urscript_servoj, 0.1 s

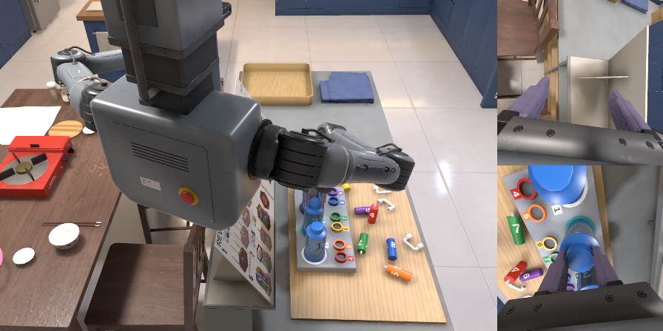R joints 55 34 -82 87 -75 -28 118, 445 -182 185, 1 0 -100, -33 94 0, 41. L joints 76 63 -86 96 -48 -12 -46, 610 327 389, 52 -22 -83, 19 -91 36, 94. Torso joints 667. Base. Camera -638 -470 1304, 68 34 -65, 43 -90 -2
servoj([0.9669, 0.5950, -1.4385, 1.5150, -1.3004, -0.4828, 2.0556]) # right
rq_move(145) # right
servoj([1.3227, 1.0941, -1.4977, 1.6800, -0.8323, -0.2079, -0.8006]) # left
rq_move(0) # left
set_torso([0.667])
set_base([0.000, 0.000, 0.0000])

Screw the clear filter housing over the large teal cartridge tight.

servoj([0.9641, 0.5924, -1.4358, 1.5107, -1.3030, -0.4804, 2.0741]) # right
rq_move(159) # right
servoj([1.3230, 1.0954, -1.4976, 1.6814, -0.8332, -0.2078, -0.8004]) # left
